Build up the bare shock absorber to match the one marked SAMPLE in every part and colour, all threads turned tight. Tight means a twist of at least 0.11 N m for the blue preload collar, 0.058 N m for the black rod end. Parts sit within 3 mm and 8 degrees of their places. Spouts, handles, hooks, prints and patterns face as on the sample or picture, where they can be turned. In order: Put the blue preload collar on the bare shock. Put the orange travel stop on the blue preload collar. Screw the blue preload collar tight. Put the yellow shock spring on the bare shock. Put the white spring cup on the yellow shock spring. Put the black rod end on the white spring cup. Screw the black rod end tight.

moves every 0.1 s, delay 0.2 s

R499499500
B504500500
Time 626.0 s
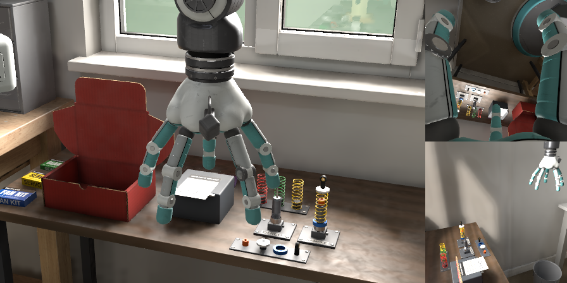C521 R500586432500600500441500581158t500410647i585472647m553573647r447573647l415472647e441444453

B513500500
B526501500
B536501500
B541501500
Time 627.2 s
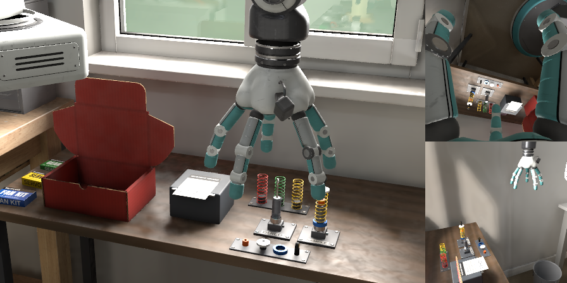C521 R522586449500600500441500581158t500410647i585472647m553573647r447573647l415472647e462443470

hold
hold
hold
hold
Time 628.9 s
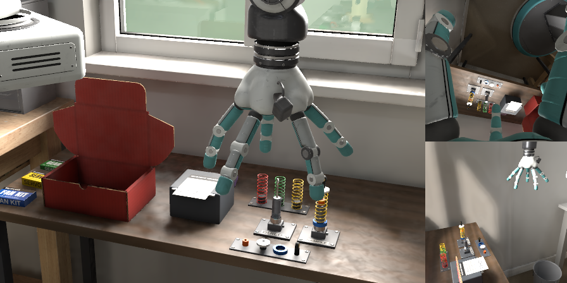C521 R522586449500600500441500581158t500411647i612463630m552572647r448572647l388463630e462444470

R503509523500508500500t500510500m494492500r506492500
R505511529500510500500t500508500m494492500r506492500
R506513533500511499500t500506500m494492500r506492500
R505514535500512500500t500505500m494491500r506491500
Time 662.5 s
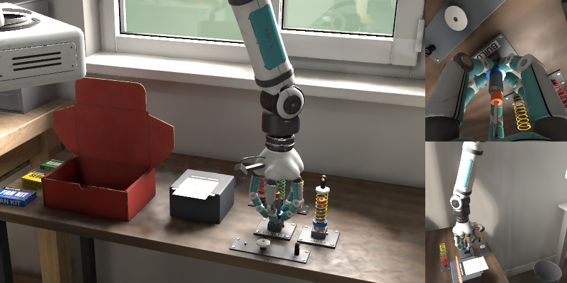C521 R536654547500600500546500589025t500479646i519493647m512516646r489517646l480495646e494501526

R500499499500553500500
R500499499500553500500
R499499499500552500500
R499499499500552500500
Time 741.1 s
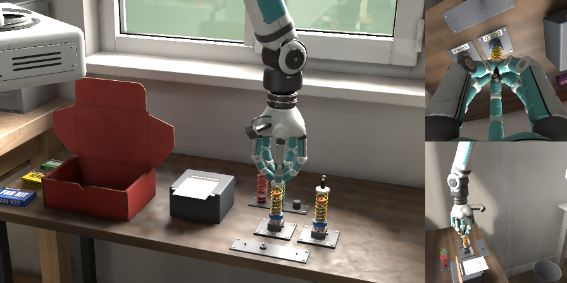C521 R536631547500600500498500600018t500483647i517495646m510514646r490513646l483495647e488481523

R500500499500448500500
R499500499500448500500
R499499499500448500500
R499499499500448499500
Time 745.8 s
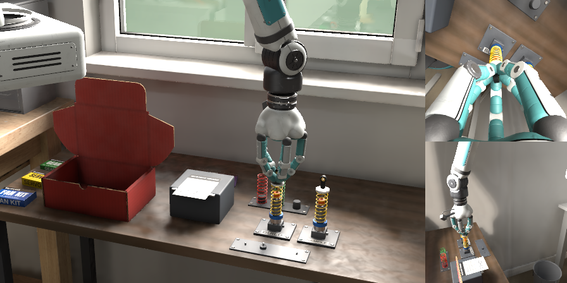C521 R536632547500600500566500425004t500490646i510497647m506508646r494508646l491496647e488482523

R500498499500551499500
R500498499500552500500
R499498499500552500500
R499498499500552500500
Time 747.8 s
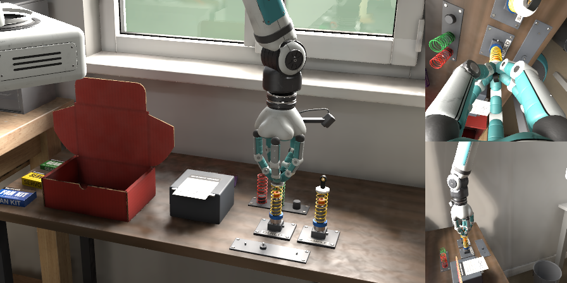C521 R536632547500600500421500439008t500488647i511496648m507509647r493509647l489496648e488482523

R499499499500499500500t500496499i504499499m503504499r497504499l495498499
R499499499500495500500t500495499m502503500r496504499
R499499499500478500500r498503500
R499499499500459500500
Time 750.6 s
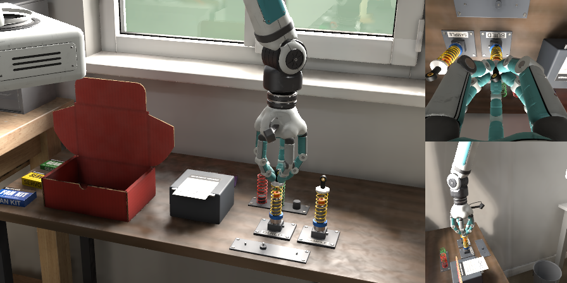C521 R536631547500600500461500592018t500483647i516495646m510513647r490514646l484494646e488482523

R499499499500448500500
R499499499500448500500
R500499499500448500500
R500499499500452500500
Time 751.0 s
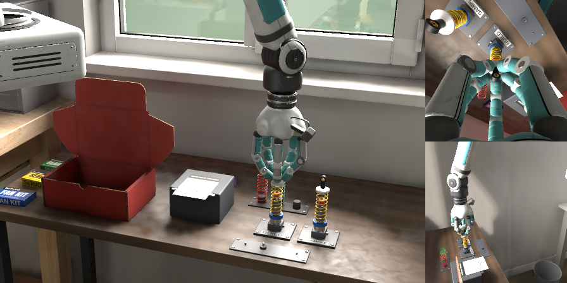C521 R536631547500600500407500537018t500483647i516495646m510513647r490514646l484494646e488482523

R499499499501470500500
hold
R500499499500499500500
hold
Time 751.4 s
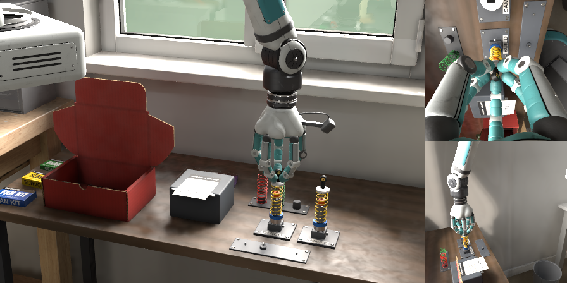C521 R536631547500600500404500473018t500483647i516495646m510513647r490514646l484494646e488481523

hold
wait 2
R499500499
hold
R500500499
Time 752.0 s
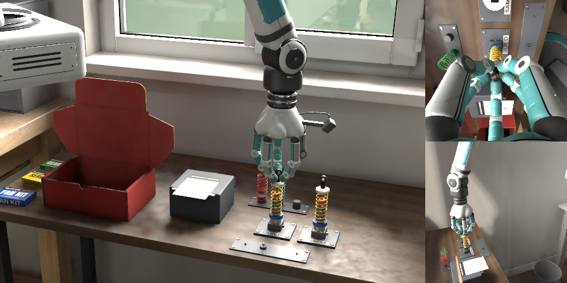C521 R536631547500600500404500472018t500483647i516495646m510513647r490514646l484494646e488482523

hold
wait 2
Rt500504499i497501500m497497499r501498500l503501500
R499500500t500506499i496502500m497496499r502497500l504502500
R499500500500501500500t500505500i496502500m497496500r502497500l505502500
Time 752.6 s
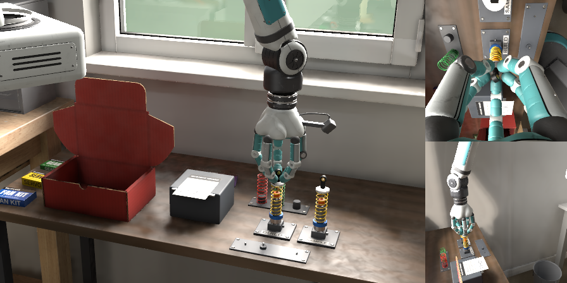C521 R536632547500600500404500472018t500483647i516495646m510513647r490514646l484494646e488482523

Rt500504500i496502500m497496500r503496500l505502500
Rt500499500i495501500m497496500r503496500l505502500
R500499499500504500500t500499500i495502500m500499500r503496500l506502500
R500499499500523500500i499500499m500500499r503495500l506502501
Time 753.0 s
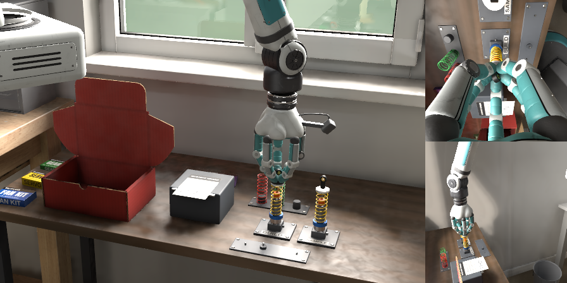C521 R536632547500600500404500473009t500488647i512496647m507510647r492511647l489496647e488482523

R499500499500542500500t500501500i497501499m498498499r502498499l504501498
R499500499500550499500t500505498i492503496m494493496r504494496l509502494
R499500498500552499500t500508495i486505492m491489493r507490492l514504490
R500499499500552500500t500510494i483506489m490487490r508488490l517505488
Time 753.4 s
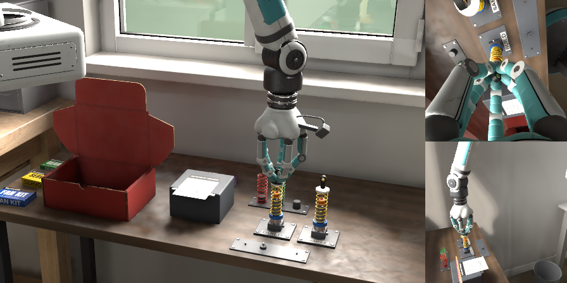C521 R536632547500600500401500515008t500487647i511496648m507509647r494509648l490497649e488482523

R500499499500552500500m491488491
R500499499500552500500t500508495i485506490l516504489
R499498499500552500500t500508496r508489492l516503490
R499498499500552500500i486507491
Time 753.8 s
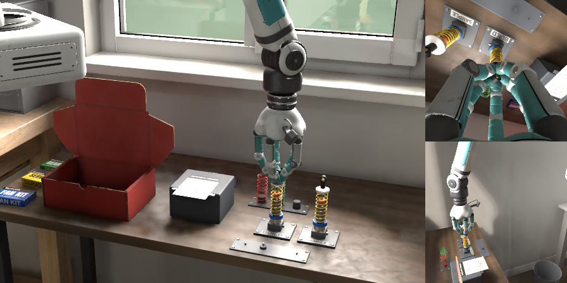C521 R536632547500600500449500586004t500489646i509496647m506508647r494508646l490498647e488482523

R499498499500552500500
R499498498500552499500
R499498499500552499500
R499498499500552500500
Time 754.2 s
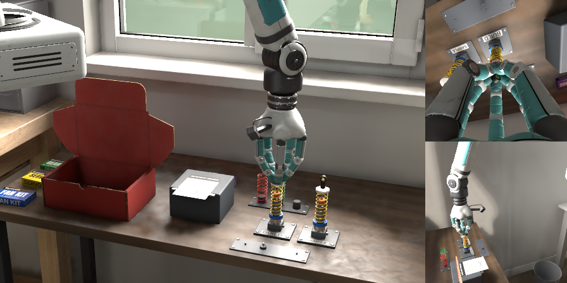C521 R536632547500600500525500597005t500489646i510496647m506508647r494508646l490498647e488482523

R499498499501552500500
R499498499501552500500
R499498499500552500500
R499498499500552500500
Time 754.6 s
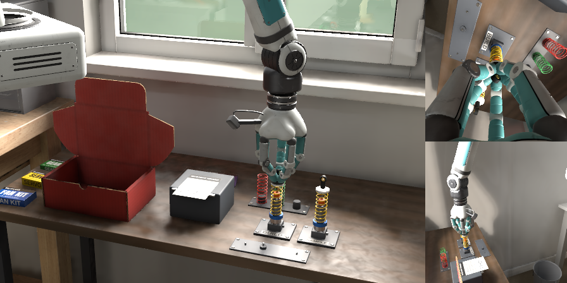C521 R536632547500600500581500559005t500489646i510496647m506508647r494508646l490498648e488482523

R499498499500552500500
R499498499500552500500
R499498499500552500500
R499498499500552500500
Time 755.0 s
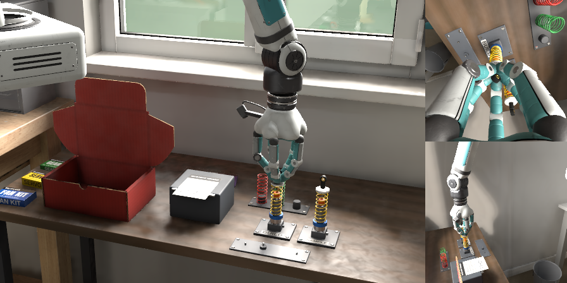C521 R536632547500600500599500484005t500489646i510496647m506508647r494508646l490498647e488482523

R499498499500552500500
R499498499500552500500
R499498499500552499500i485508490m490488491
R499498499500552499500
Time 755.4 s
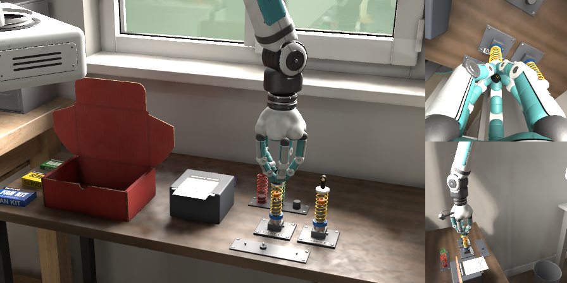C521 R536632547500600500550500414005t500489646i510496647m506508647r494508646l490498647e489482523

R499498499500551500500
R499498499500552500500
R499498499500552500500
R499498499500552500500
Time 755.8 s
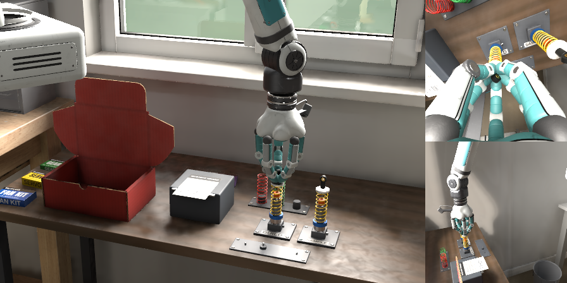C521 R536632547500600500484500401004t500489646i510497647m506508647r494508646l490498648e488482523

R499498499500548500500
R500498499500530499500
R500498499500511499500
Rt499506496i487506492m492490492r506490494l514502493
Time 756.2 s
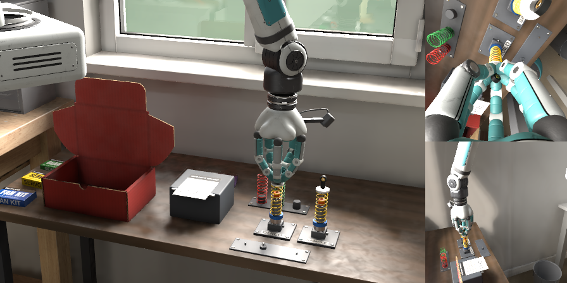C521 R536632547500600500423500436004t500489646i510497647m506508647r494508646l490498648e489482523

Rt499505497i489505493m493491493r505492495l512501494
Rt499505497l513502493
Rt499505497
R500498500t499506497
R500497500
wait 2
Rt499505497i490504494m493492494r505493495l511502494
Rt500502499i497502498m498497498r502498498l504501498
R500497499501499500500t500499500i501500500m501500500r499500500l499500500
Rr499500500
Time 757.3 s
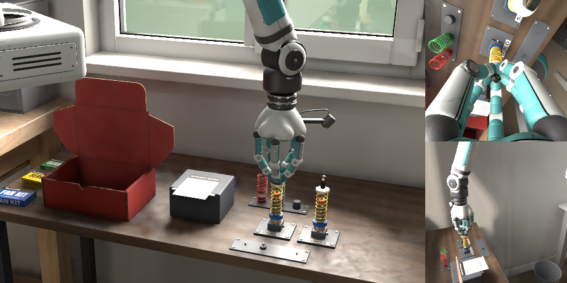C521 R536632547500600500421500439006t500489646i510496647m506508647r494509647l490498648e488482523

R500498499500499500500t500499500m500500499r499500500l499499500
Rt500499499i501500499m500500499r500500499
R499499499500499500500t500497499i503499499m501502499r499502499l498499499
R499499499500495500500t500495500i505498500m503504499r498503499l495498499
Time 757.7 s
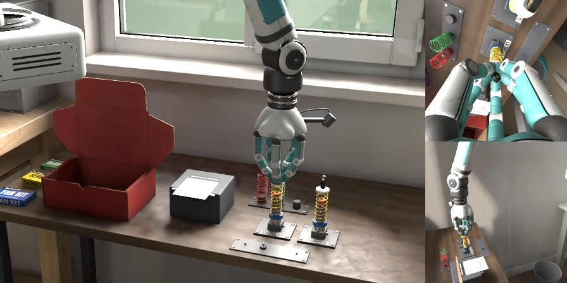C521 R536632547500600500422500438010t500487647i512496648m507510647r492510647l488497649e488482523

R499499499500479500500t500497501i504499500m503504499l495498499
R499499499500461500500l497498499
R499499499500452500500m501501500
R500499499500451500500
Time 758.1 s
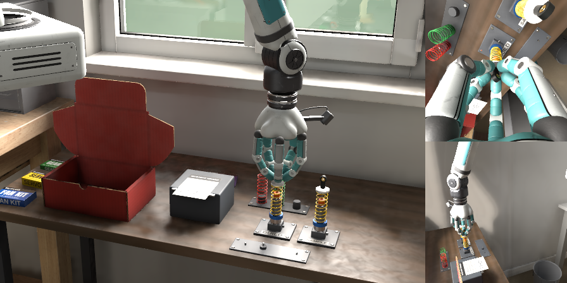C521 R536632547500600500437500422017t500483646i516495647m510514646r491513646l484495647e488482523

R500499499500451500500
R499500499500450500500
R499500499500450500500
R499499499500451500500
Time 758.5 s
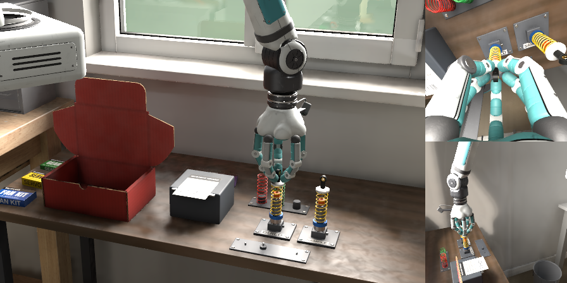C521 R536632547500600500507500400018t500483647i516495647m510514646r490513646l483494647e488482523

R500499499500451500500
R500499499500450501500
R500499499500450501500
R499499499500451500500
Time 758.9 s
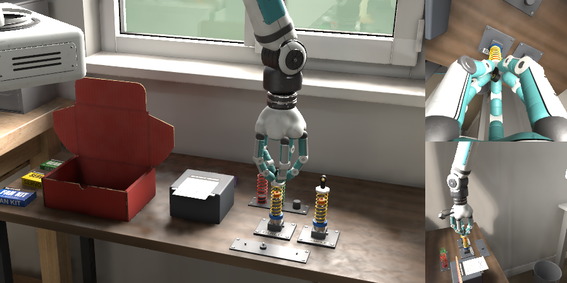C521 R536632547500600500573500432018t500483647i516495647m510514646r490513646l483494647e488482523

R499499499500451500500
R499499499500451500500
R500499499500451500500
R500499499500454500500
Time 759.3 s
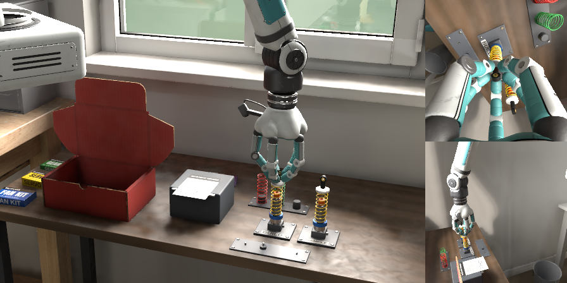C521 R536632547500600500600500499018t500483647i516495647m510514646r490513646l483494647e488482523

R500499499500471500500
hold
R499499499500498500500
hold
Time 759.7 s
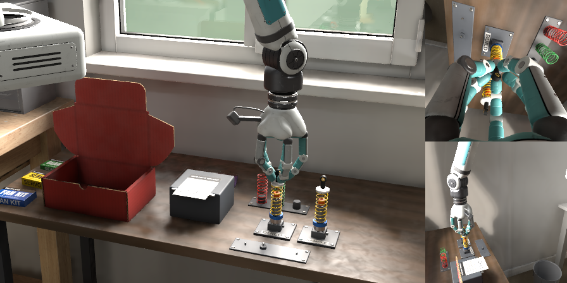C521 R536632547500600500586500550018t500483647i516495647m510514646r490513646l483494647e488482523

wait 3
R499500500
hold
R499500499
hold
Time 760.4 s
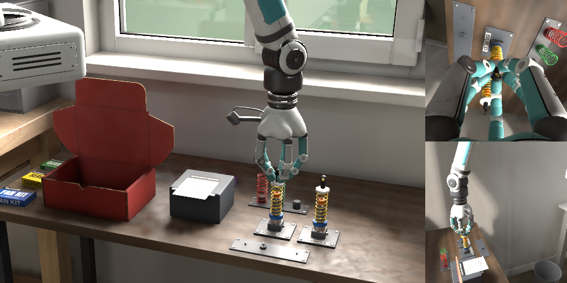C521 R536632547500600500586500551018t500483647i516495647m510514646r490513646l483494647e488482523

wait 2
R500499499500501500500t500504500i496501500m498498500r502498500l503501500
Rt500505500i495502500m498497500r503496500l505502500
Rt500505500i494502500m498497500
R499499499501501500500t500505500i494502499m497496500r503496500l505502500
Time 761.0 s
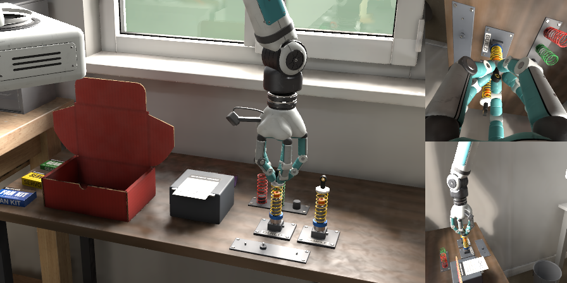C521 R536632547500600500586500550015t500485647i515495647m510514646r491513647l485495647e488482523

Rt500501500i494502499r503496500l505502500
R500499499500505500500t500500499i498500499m497496500r503495500l506502499
R500500499500522500500m497495500r500500499l502500499
R500500499500539500500m496495499
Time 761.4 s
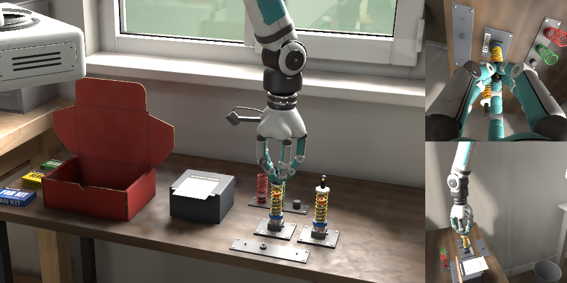C521 R536632547500600500587500549009t500488648i511497648m508511647r493510648l489496648e489482523

R499500499500547500500t500505498i493503497m497497497r504495497l507502496
R499499499500549500500t500508496i488505493m494493493r507489494l513504493
R499499499500550500500t500511494i484507490m491489490r510485491l517505490
R500499499500550500500r509485490l517503490
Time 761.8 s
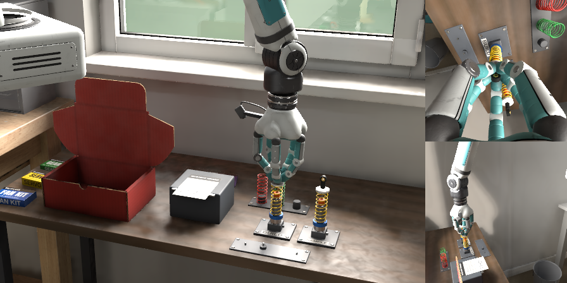C521 R536632547500600500600500493006t500488647i510496647m507508647r494509647l489497647e489482523

R500499499500550500500i485508490m489491492l516501491
R500498500500550499500i486509491l516500491
R500498500500550499500
R500499500500550500500
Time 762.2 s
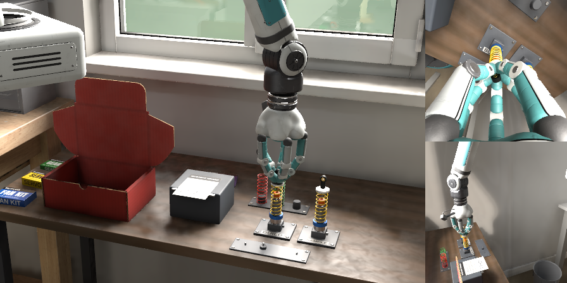C521 R536632547500600500568500426004t500489646i510495647m508507646r495508647l490499647e489482523

R500499499500549500500i486509491m488492492r508485490l517499491
R500498499500549499500
R500498499500550499500t500508496i488509492m489494493r507486491l515498492
R500499499500550500500t500506497i490509494m490496495r506488493l513497494
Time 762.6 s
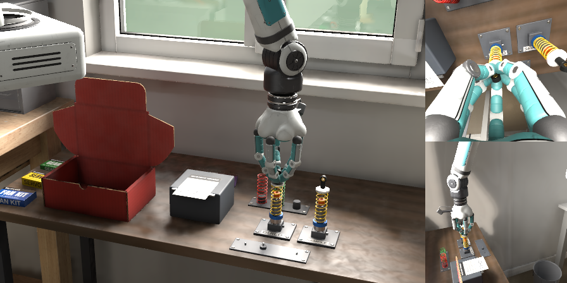C521 R536632547500600500500500400004t500489646i510495647m507507646r495508647l490498647e489482523

R500499499500550500500
R500499499500546499500t500507496i489509492m490495494r507487492l514497493
R500499499500529499500t500508496i487509491m489494493r508486490l516497491
Rt500509495i486508490m488492492r507484489l518497490
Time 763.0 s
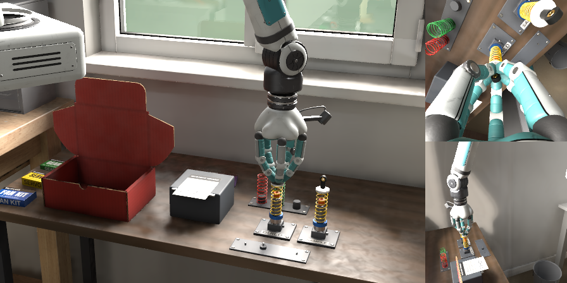C521 R536632547500600500432500427005t500489646i510497648m507508647r495508647l490498648e489482523

Ri485508490
R500499499500500500500i486509490r506483489
Rt500507496i489507493m491493494r505487492l512501493
Rt500502499i496502498m497498498r502496498l504501498
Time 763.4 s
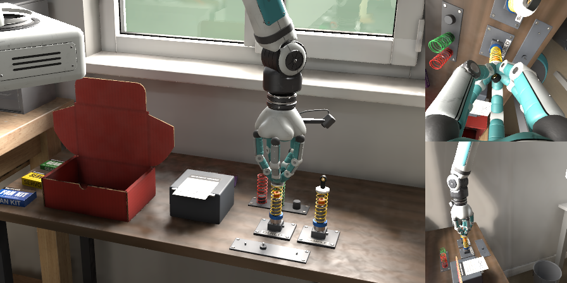C521 R536632547500600500420500440005t500489646i510497648m507508647r496509647l491495647e488482523

R500499499500499500500t500499500i501500500m500501500r500501500l500501500
Rm500501500l499500500
R500499499500499500500t500499500r499500500
Ri501500499m500501499r499500499l499499499
R499499499500499500500t500497499i503499499m501502499r498501499l498499499
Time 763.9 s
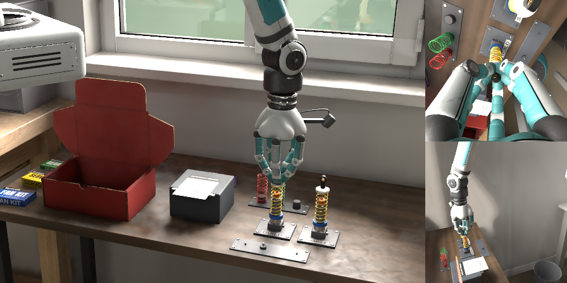C521 R536632547500600500421500439008t500488647i511496648m508509647r496511648l489496648e489482523

Rt500494500i507498500m504506500r494505499l493497499
R499499499501495500500t500494500i507498500m503505500r493506499l493498499
R499499499501477500500i505499500r495504500l495499500
R500499499500459500500r498501500
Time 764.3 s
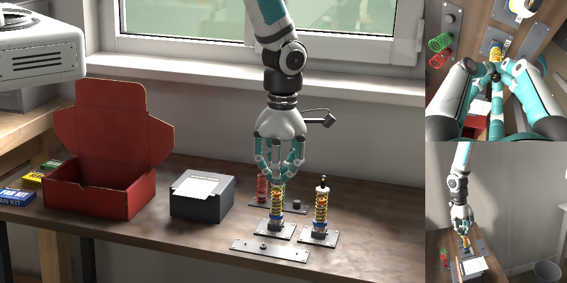C521 R536632547500600500422500438013t500485646i514495647m509512646r494512647l487494647e488482523

R500499499500450500500l499501500
R499498499500448500500
R499498499500448500500i499500500
R500498499500448500500
